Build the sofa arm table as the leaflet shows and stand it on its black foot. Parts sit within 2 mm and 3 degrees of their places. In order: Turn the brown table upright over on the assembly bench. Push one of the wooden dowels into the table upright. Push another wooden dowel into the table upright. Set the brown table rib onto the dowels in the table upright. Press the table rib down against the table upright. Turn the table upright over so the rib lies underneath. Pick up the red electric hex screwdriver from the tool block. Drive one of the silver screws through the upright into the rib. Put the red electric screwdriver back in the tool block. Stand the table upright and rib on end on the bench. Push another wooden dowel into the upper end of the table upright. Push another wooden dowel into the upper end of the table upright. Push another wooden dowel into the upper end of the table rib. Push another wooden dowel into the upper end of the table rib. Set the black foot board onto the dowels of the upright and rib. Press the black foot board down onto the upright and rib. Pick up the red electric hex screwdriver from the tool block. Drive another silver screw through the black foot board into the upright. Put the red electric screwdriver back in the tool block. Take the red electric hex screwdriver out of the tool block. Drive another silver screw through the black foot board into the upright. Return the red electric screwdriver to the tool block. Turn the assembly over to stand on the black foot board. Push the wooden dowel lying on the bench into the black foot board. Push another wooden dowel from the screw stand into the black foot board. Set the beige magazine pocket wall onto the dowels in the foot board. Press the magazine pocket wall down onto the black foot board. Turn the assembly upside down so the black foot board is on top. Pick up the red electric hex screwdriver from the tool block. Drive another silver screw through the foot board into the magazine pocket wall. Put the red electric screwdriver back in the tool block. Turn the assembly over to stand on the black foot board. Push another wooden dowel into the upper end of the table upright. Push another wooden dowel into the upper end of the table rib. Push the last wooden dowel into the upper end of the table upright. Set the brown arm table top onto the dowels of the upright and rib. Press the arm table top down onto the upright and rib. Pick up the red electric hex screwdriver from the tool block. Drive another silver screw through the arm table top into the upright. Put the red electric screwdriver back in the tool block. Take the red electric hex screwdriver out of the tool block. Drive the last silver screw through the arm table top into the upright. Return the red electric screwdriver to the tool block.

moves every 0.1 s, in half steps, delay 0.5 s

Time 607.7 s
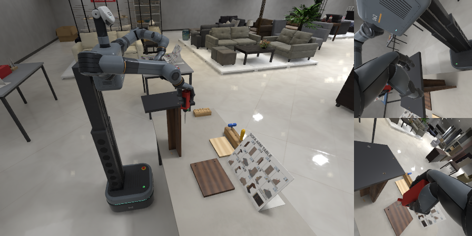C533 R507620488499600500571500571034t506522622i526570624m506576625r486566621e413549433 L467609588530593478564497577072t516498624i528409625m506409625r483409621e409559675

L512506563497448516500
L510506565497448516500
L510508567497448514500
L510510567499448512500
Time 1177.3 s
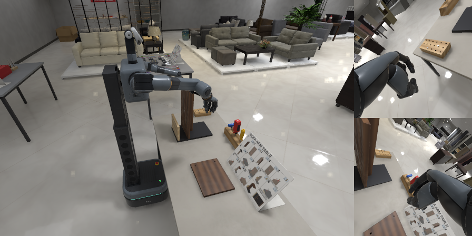C533 R549653512499600500565501576010t517533623i525560625m506560625r486561621e461578453 L519715719500600500402500518005t517469608i525439609m506456575r487459566e421635691

B500500473
R499500496 L501500496 B500500454
L504498493 B500500441
B500500437
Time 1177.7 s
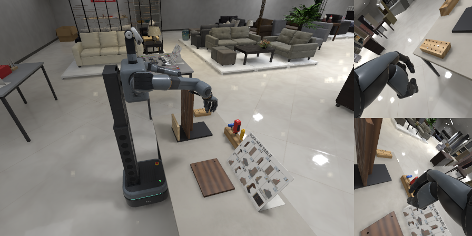C533 R549653512499600500563501577010t517533623i525560625m506560625r486561621e460577453 L520715719499600500402499517005t517469608i525439609m506456575r487459566e421635691

R499502496 B500500440
B500500449
B500500465
R500498506 L498502506 B500500483
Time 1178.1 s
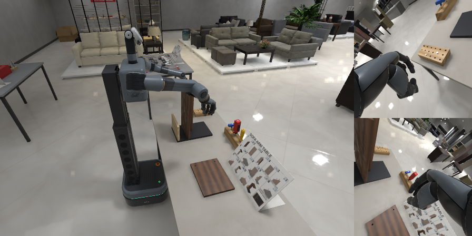C533 R543653499499600499570501571010t517533623i525560625m506560625r486561621e452577450 L534715708500600500404500527005t517469608i525439609m506456575r487459566e430635690

R502498506
L498500504
hold
hold
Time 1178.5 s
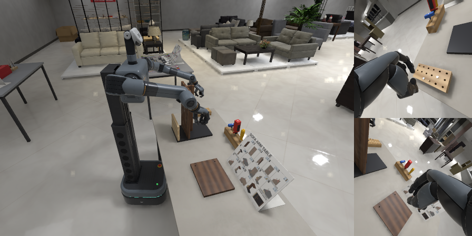C533 R528653475499600500582501557010t517533623i525560625m506560625r486561621e428576444 L557715682499600500410499544005t517469608i525439609m506456575r487459566e455636683

hold
L500500500
hold
hold
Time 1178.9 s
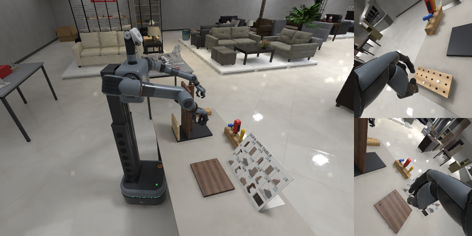C533 R528653475499600500583501556010t517533623i525560625m506560625r486561621e427577443 L558715682499600500410499544005t517469608i525439609m506456575r487459566e455635683

hold
R500506500 L500504500
R500518500e500518500 L500518500e500518500
R500532500e500532502 L500534500e498534502
R500544500e500544500 L500546500e500546500
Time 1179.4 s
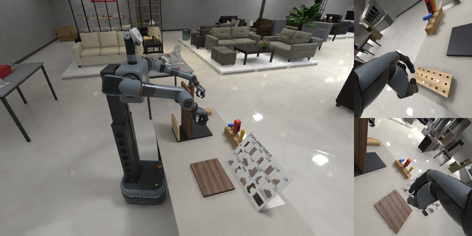C533 R528653475499600500582501557010t517533623i525560625m506560625r486561621e427577443 L558715682499600500410499544005t517469608i525439609m506456575r487459566e455635683

R500552500e500550496 L500552500e502548496
R500548500e502546496 L500548500e502544498
R500544500e502542500 L500542500e500542500
R500540500e500540500 L500538500e500540500
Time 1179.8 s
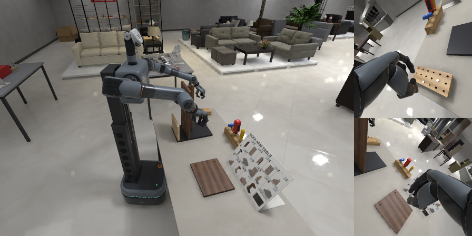C533 R528657475499600500582501557010t517533623i525560625m506560625r486561621e427581443 L558719682499600500410499544005t517469608i525439609m506456575r487459566e455639683

R500538500e500538500 L498538500e498538500
R500536500e500538500 L500538500e500538500
R500538500e498538500 L500538500e500538502
R500532500e498536502 L500532500e498536504
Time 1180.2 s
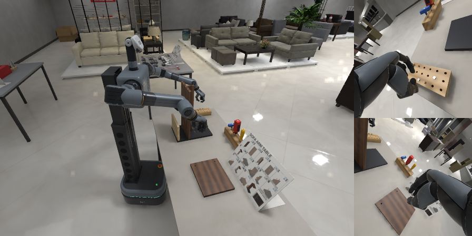C533 R528668475499600500582501557010t517533623i525560625m506560625r486561621e427591443 L558730682499600500410499544005t517469608i525439609m506456575r487459566e456650682

R500520500e498526504 L500520502e496526504
hold
R498500500
hold
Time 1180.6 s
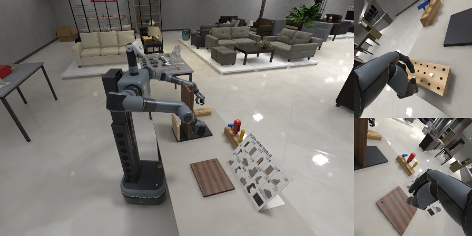C533 R528676475499600500582501557010t517533623i525560625m506560625r486561621e427600443 L558739682499600500410499544005t517469608i525439609m506456575r487459566e456658682

hold
L500500498
E505497
E526486
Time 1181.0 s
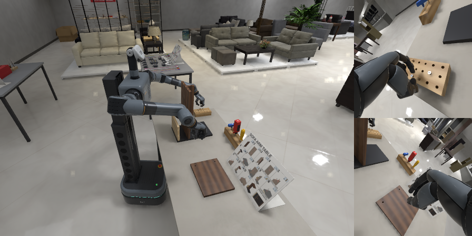C533 R528679475499600500582501557010t517533623i525560625m506560625r486561621e427603443 L558741682499600500410500544005t517469608i525439609m506456575r487459566e455662683

E558469
E589453
E606445
E603446
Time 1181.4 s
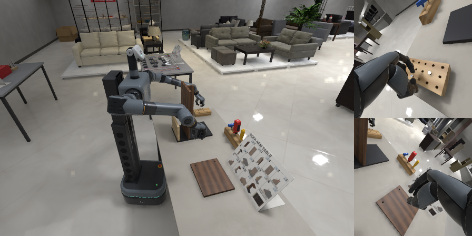C533 R528679475499600500582501557010t517533623i525560625m506560625r486561621e427603443 L558741682499600500410499544005t517469608i525439609m506456575r487459566e455661683

E579458
E546476
hold
hold
